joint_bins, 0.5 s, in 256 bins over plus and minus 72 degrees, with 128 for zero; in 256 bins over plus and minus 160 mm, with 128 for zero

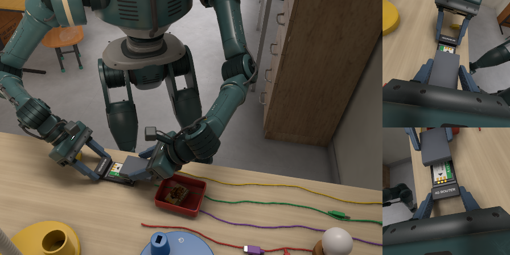R joints -9 45 -3 121 68 -66 143, 387 -226 18, 36 56 -75, 84 -54 0, 59. L joints 52 -2 -51 57 -94 86 -79, 446 -127 53, -41 -65 -64, -85 53 0, 59. Torso joints 357. Base. Camera 956 -160 676, -68 23 -70, 31 95 1

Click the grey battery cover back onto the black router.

128 128 128 128 128 128 128 103 121 124 130 132 124 122 125 104 128 128 128 128
